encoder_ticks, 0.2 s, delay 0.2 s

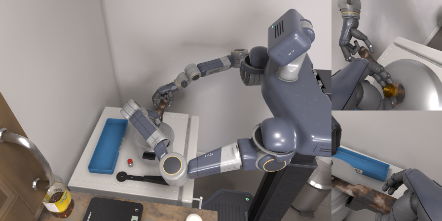R joints 79 70 -97 112 53 -42 48, 501 -229 1005, 17 35 -92, 98 -4 17, 44, tips 15 17 124, 24 76 126, 6 77 125, -10 40 66, -21 39 60. L joints 9 78 -76 56 106 -80 -68, 513 -51 1016, 0 0 -100, 35 94 0, 22, tips 15 -28 124, 24 -65 125, 7 -65 125, -10 -40 63, -21 -39 56. Torso joints 638. Base. Camera 313 736 1894, 13 -72 -68, -99 -15 -2
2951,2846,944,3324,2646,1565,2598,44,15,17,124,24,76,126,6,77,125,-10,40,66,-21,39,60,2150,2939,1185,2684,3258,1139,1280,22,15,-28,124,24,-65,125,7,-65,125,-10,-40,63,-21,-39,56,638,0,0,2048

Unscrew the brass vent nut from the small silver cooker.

2951,2845,943,3322,2646,1566,2597,44,15,17,124,24,76,125,6,77,125,-10,40,66,-21,39,59,2277,2957,1080,2966,3026,1405,1922,7,16,-45,120,22,-58,123,6,-56,122,-10,-40,60,-20,-40,54,639,0,0,2048
